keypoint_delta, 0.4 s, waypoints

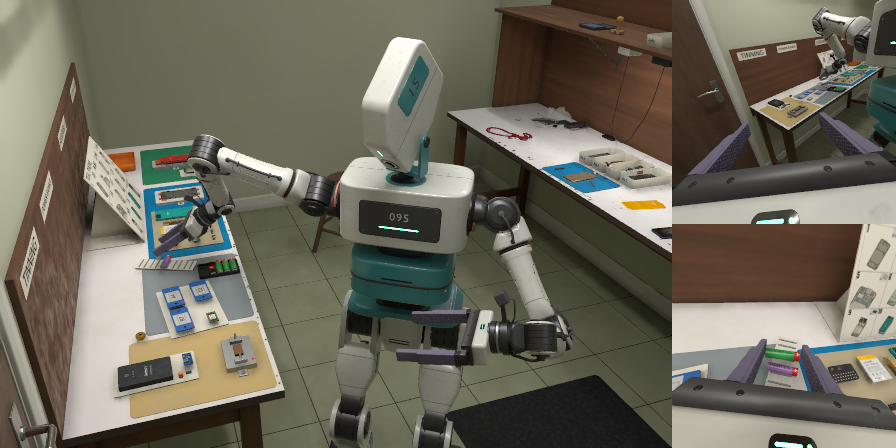R -563 956 1662, -82 57 -1, -2 -1 100, 64. L 151 801 1010, -92 22 32, 34 3 94, 128. Base. Camera 1035, 0 47 88, 100 1 0

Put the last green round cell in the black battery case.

R630498498531510470498511443 L500500500 B500500500
